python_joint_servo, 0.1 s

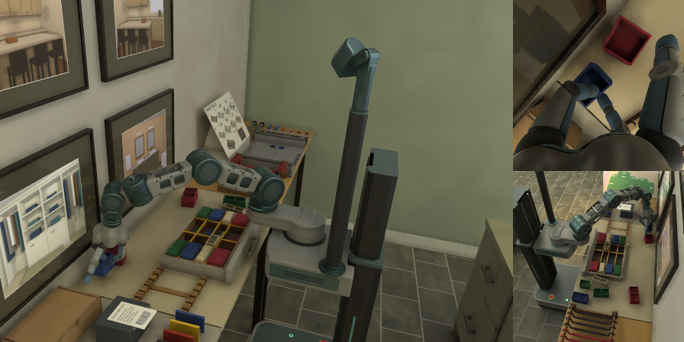R joints 1 -47 58 53 24 62 -157, 659 333 863, 21 -6 -98, -98 -3 -20, 2, tips 0 -11 157, 115 0 145, 0 10 157, -115 0 145. Torso joints 561. Base. Camera -83 1344 1749, 22 -88 -41, -96 -28 7
arm.servo_j([0.009, -0.816, 1.005, 0.924, 0.421, 1.077, -2.748])
arm.gripper.move(0.002)
arm.move_thumb(0.000, -0.011, 0.157)
arm.move_index(0.115, 0.000, 0.145)
arm.move_middle(0.000, 0.010, 0.157)
arm.move_ring(-0.115, 0.000, 0.145)
torso.move(0.561)
base.move(0.000, 0.000, 0.000)

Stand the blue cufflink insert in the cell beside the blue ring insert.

arm.servo_j([-0.088, -0.720, 0.949, 0.893, 0.557, 1.173, -2.759])
arm.gripper.move(0.000)
arm.move_thumb(0.000, -0.009, 0.156)
arm.move_middle(0.000, 0.006, 0.156)
arm.move_ring(-0.115, 0.000, 0.146)
